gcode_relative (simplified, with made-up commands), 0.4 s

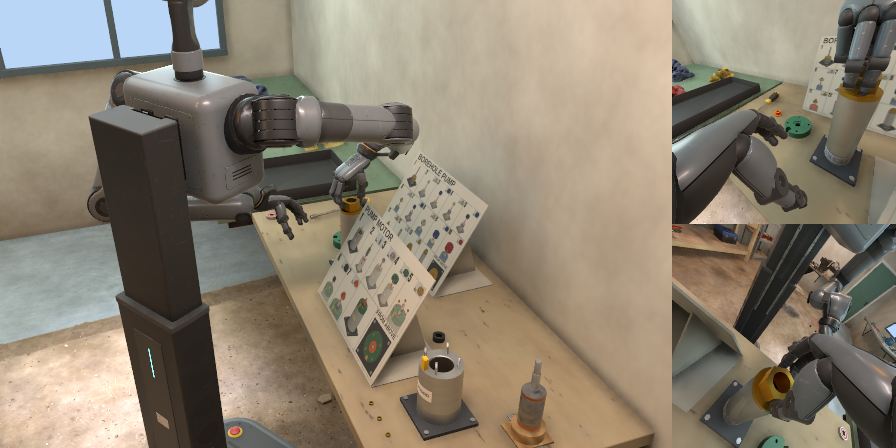R 495 -88 1006, -1 0 -100, -88 47 1, 38, tips 13 18 124, 26 76 125, 6 69 124, -14 43 56. L 397 36 923, 19 -49 -85, -93 -36 0, 79, tips 17 1 123, 28 -94 125, 6 -94 125, -13 -40 67. Base. Camera -847 -1141 1857, 68 56 -48, 63 -78 -2

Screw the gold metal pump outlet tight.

T1 G91 G1 X0.0 Y0.0 Z0.0 A0.0 B0.0 C0.2 S58.9
T1 M100 (thumb) 1.8 -11.9 0.1
T1 M100 (index) 1.2 10.5 0.1
T1 M100 (middle) 0.0 16.8 0.9
T1 M100 (ring) -0.1 -2.0 5.1
T2 G91 G1 X0.0 Y0.0 Z0.0 A0.0 B0.0 C0.0 S78.5
